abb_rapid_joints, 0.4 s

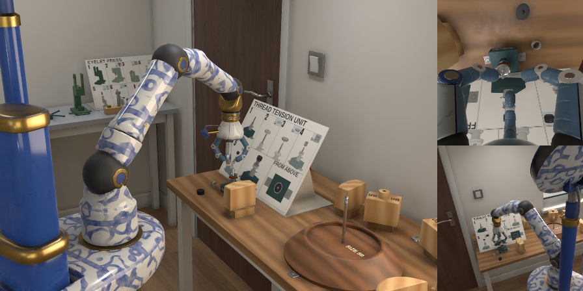R joints 1 39 4 80 -2 60 -27, 601 15 107, 0 1 -100, 86 50 1, 39, tips 0 -27 132, 23 14 133, -24 14 132. Torso joints 487. Base. Camera -722 -926 719, 76 57 -32, 60 -80 0
MoveAbsJ [1.1,39.1,3.8,80.5,-2.2,60.3,-27.3], vmax, fine, tool0;
g_MoveTo 38.9;
Set_thumb [0.0,-27.4,132.3];
Set_index [23.4,13.7,132.6];
Set_middle [-24.1,13.9,132.3];
Set_torso [487.2];
Set_base [0.0,0.0,0.0];

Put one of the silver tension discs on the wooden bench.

MoveAbsJ [2.5,41.6,3.5,82.8,-2.4,55.5,-28.8], vmax, fine, tool0;
g_MoveTo 38.7;
Set_thumb [0.0,-26.9,132.3];
Set_index [23.5,13.8,132.6];
Set_middle [-24.1,14.0,132.2];
Set_base [0.2,0.0,0.0];
